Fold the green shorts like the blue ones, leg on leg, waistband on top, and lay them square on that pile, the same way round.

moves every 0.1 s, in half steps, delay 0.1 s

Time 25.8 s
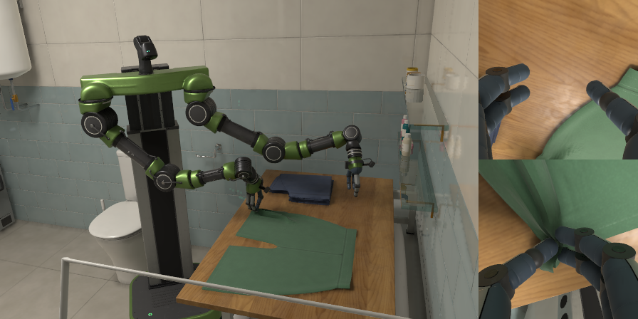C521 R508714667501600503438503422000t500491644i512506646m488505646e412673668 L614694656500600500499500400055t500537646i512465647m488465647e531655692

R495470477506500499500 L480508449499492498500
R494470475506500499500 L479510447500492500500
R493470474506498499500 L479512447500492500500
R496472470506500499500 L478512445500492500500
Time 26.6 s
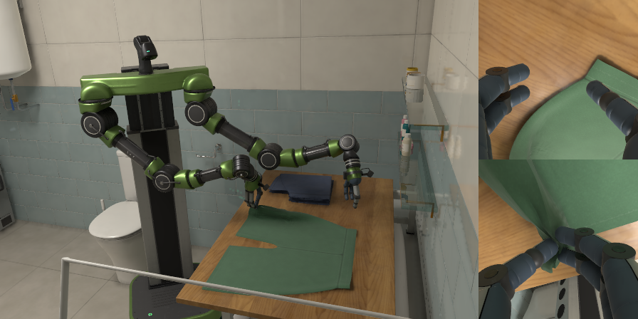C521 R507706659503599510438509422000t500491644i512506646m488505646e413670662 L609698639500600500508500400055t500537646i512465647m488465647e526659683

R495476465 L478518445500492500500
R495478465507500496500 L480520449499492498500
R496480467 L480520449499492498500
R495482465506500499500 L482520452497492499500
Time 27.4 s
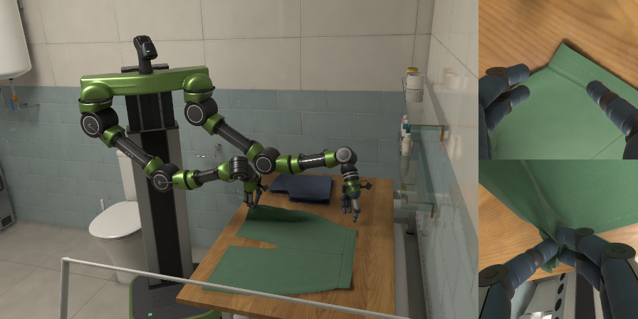C521 R507700647505598517439517423000t500491644i512506646m488505646e414667655 L603706623500600500517500402055t500537646i512465647m488465647e522661676

R495490473 L486518466499494498500
R497492476503500498500 L487516471
R496492479503500498500 L490514476500496500500
L491508485500496500500
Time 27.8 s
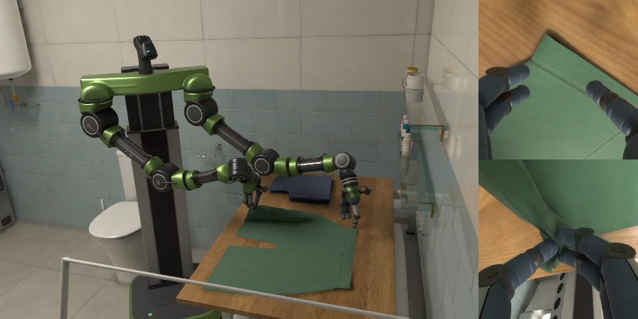C521 R507699643506598519439519423000t500491644i512506646m488505646e414665652 L602709618500600500520500402055t500537646i512465647m488465647e521662674

L495502491
hold
hold
hold
hold
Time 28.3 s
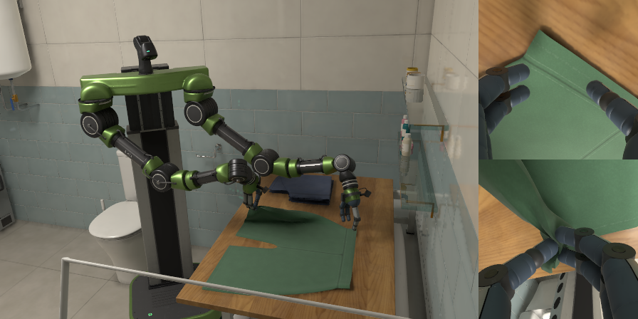C521 R506699643506598520439519423000t500491644i512506646m488505646e414665652 L602709617500600500521500402055t500537646i512465647m488465647e521662673

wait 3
L498498501
L497504502
L497508502
L497512502
L497512502
L497512502
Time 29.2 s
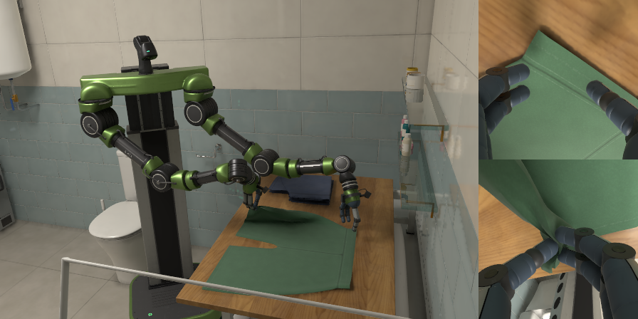C521 R506699643506598520439519423000t500491644i512506646m488505646e414665652 L602711617500600500521500402055t500537646i512465647m488465647e521662673

L497512502
L497512502
L497512502
L495514503
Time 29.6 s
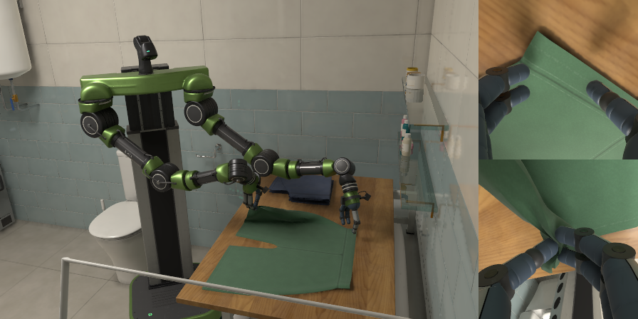C521 R506699643506598520439519423000t500491644i512506646m488505646e414665652 L602713617500600500521500402055t500537646i512465647m488465647e520662673

L495514503
L497514502
L497510502
L498508501
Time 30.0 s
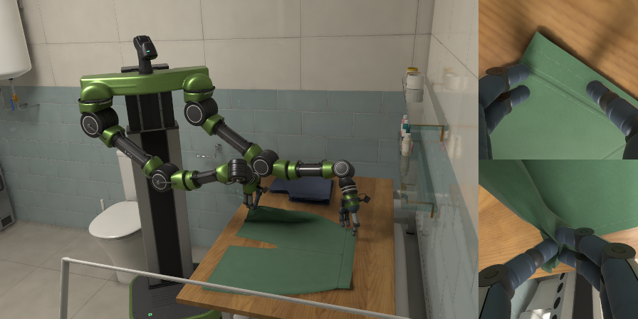C521 R506699643506598520439519423000t500491644i512506646m488505646e414665652 L601716617500600500521500402055t500537646i512465647m488465647e520663674

L497506502
L497504502
L497504502
L497504502
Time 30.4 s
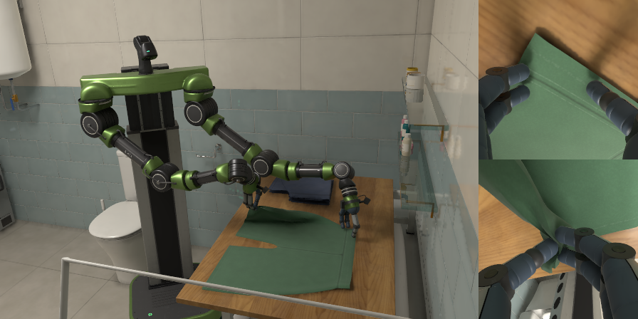C521 R506699643506598520439519423000t500491644i512506646m488505646e414665652 L601717617500600500521500402055t500537646i512465647m488465647e520663674

L497504502
L497504502
L498504501
L498506501
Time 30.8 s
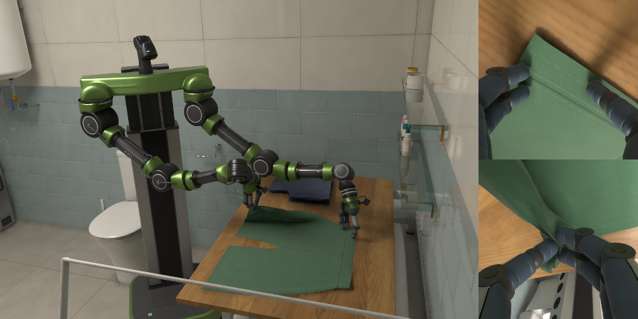C521 R506699643506598520439519423000t500491644i512506646m488505646e414665652 L601719617500600500521500402055t500537646i512465647m488465647e520663674

L498504501
L497504502
L497504502
L497508502
